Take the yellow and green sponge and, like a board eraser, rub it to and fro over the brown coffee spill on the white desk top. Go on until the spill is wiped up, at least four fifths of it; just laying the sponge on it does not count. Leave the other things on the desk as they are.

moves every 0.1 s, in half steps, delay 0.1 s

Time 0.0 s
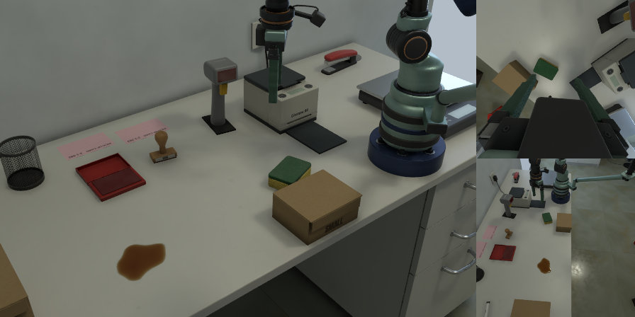C534 R519630507500600500515500599080

hold
R503510495500490500500
R511524488500472500500
R516542481500452498500
R522556474500436500500
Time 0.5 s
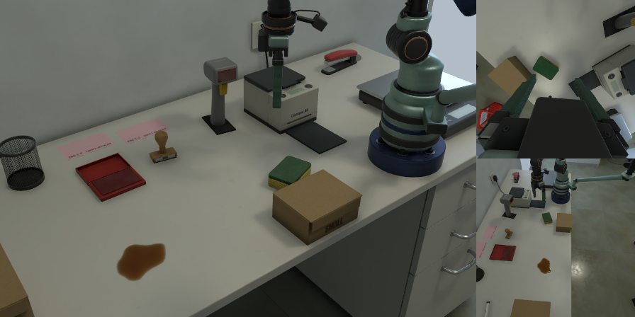C534 R521635505500600500495500600080

R525566471500428500500
R524570472500426500500
R520572476500426500500
R516572481500426500500
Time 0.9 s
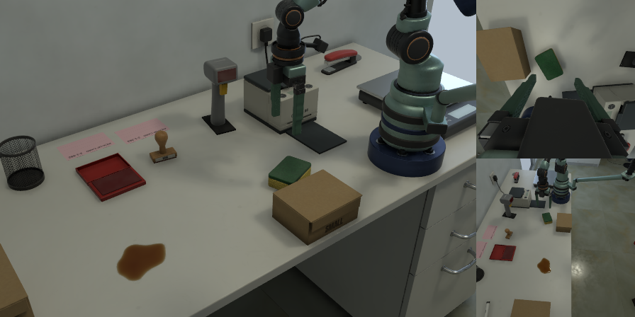C534 R526650499500600500445500583080

R511566486500434500500
R506556491500448500500
R505542495500466500500
R503530497
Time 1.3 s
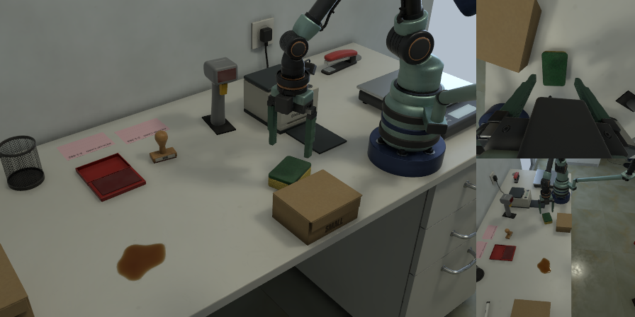C534 R528662497501600500417500556080

R500518498
hold
hold
R500502500
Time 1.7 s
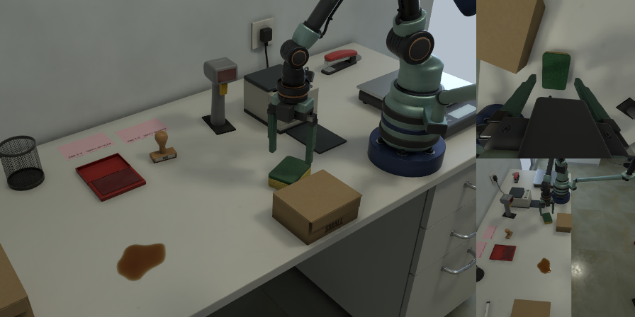C534 R528664497500600500416500555080

R502520498500498500500
R502540498
R502550498
R500550500
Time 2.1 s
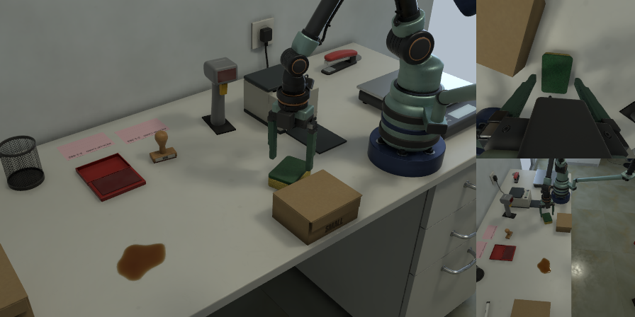C534 R528671496501600500416500554080

R500542500
R500530500
hold
R498504500
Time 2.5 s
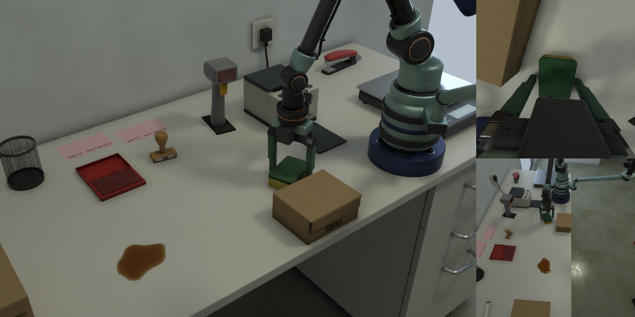C534 R529678496501600500416500554080

hold
R500500500
R502500500500500500467
hold
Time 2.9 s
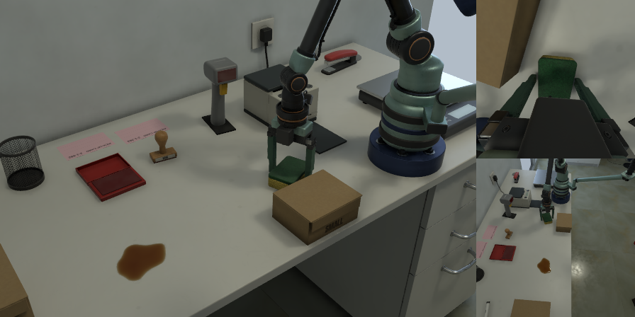C534 R528678496501600500416500554072

R500500500
hold
hold
hold
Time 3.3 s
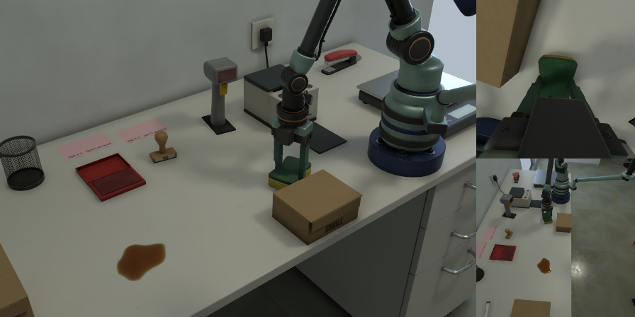C534 R528678496500600500416500554049

R498480500
R491460496
R461460481500508502500
R430472465500516500500
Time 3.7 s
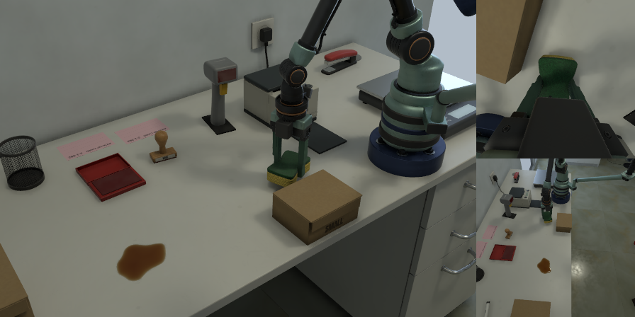C534 R525672495500600500417500556049

R412486454500524500500
R404494453500530500500
R404500453500534500500
R404502453500534500500
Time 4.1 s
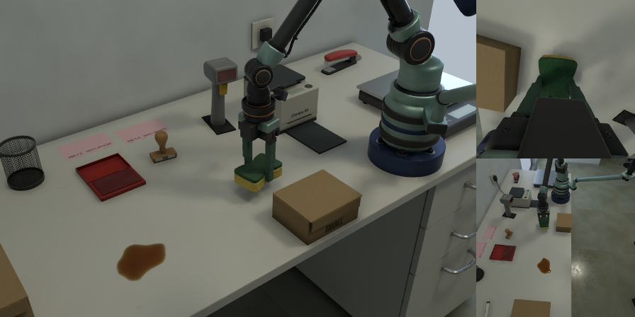C534 R505670485501600500431500572049

R404502453500532502500
R404500453500532502500
R402500452500534502500
R404500453500532502500
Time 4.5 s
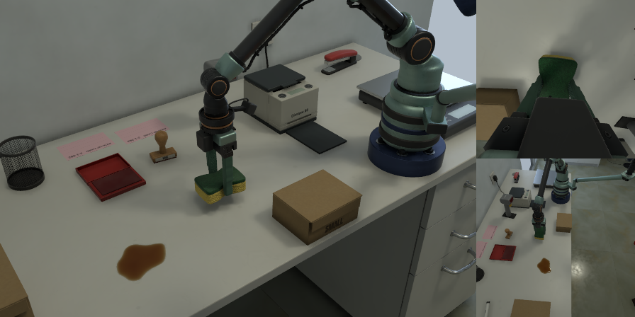C534 R485670474501600500450500587049

R415502459500522502500
R428502464500512502500
R437506468499508504500
R450520475
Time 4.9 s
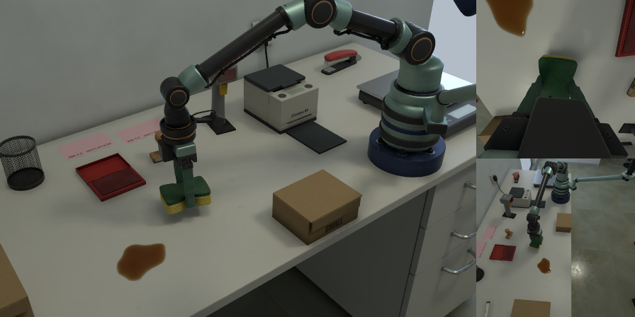C534 R469671466501600500461500592049

R465534484500502502500
R481534492
R493528496
R498514500
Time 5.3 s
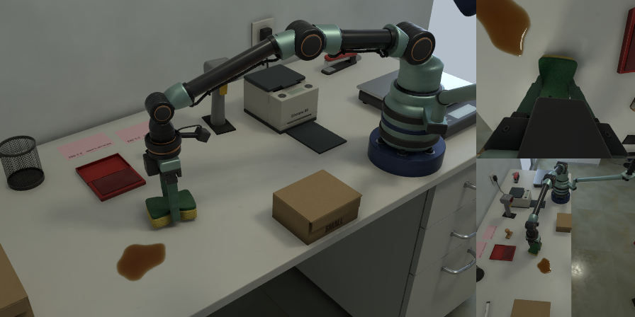C534 R464677464501600500462500593049

hold
hold
R498500500497500505523
R496498499495500513500
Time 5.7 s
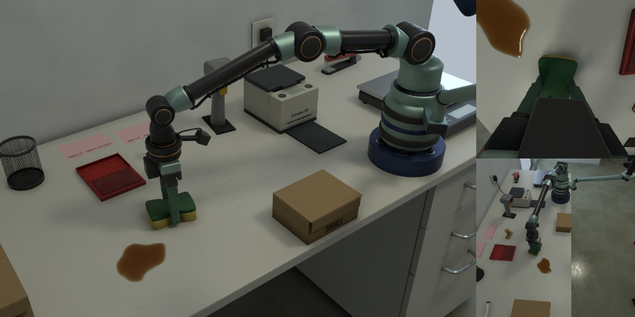C534 R464678464499600499462500592060

R496498499491500521500
R497498497488500528500
R497498497487500534500
R496498499486500538500
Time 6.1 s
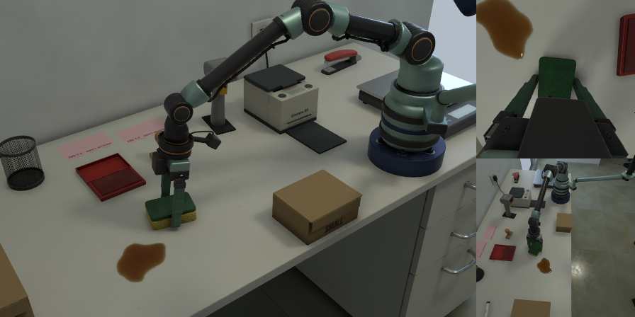C534 R463678464479597491462500592072

R498500500487500532500
R498500500491500525500
R498500500495500515500
hold
